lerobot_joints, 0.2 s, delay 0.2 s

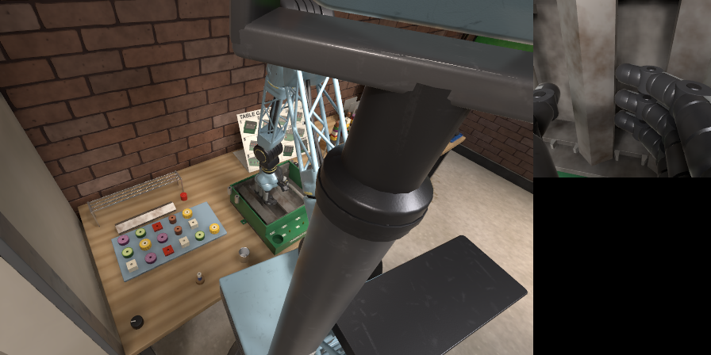R joints 6 39 -3 127 -32 13 -78, 565 -126 82, 2 -16 -99, -18 97 -16, 62, tips 0 -84 176, 30 2 172, 0 2 172, -30 2 172. Torso joints 594. Base. Camera -126 310 947, 63 -37 -68, -43 -90 9
{"j1.pos": 6.4, "j2.pos": 39.4, "j3.pos": -3.3, "j4.pos": 126.6, "j5.pos": -32.2, "j6.pos": 13.1, "j7.pos": -78.1, "grip.pos": 41, "thumb_x.pos": 0.0, "thumb_y.pos": -83.6, "thumb_z.pos": 175.6, "index_x.pos": 30.3, "index_y.pos": 1.9, "index_z.pos": 172.2, "middle_x.pos": 0.0, "middle_y.pos": 1.9, "middle_z.pos": 172.0, "ring_x.pos": -30.3, "ring_y.pos": 2.0, "ring_z.pos": 172.3, "t1.pos": 594.1, "forward.pos": 0.0, "left.pos": 0.0, "turn_left.pos": 0.0}

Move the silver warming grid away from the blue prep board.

{"j1.pos": 10.1, "j2.pos": 33.3, "j3.pos": 1.0, "j4.pos": 127.3, "j5.pos": -30.6, "j6.pos": 18.9, "j7.pos": -80.9, "grip.pos": 40, "thumb_x.pos": 0.0, "thumb_y.pos": -83.9, "thumb_z.pos": 175.4, "index_x.pos": 30.3, "index_y.pos": 1.8, "index_z.pos": 172.2, "middle_x.pos": 0.0, "middle_y.pos": 1.7, "middle_z.pos": 172.0, "ring_x.pos": -30.3, "ring_y.pos": 1.7, "ring_z.pos": 172.3, "t1.pos": 594.0, "forward.pos": 0.0, "left.pos": 0.0, "turn_left.pos": 0.0}
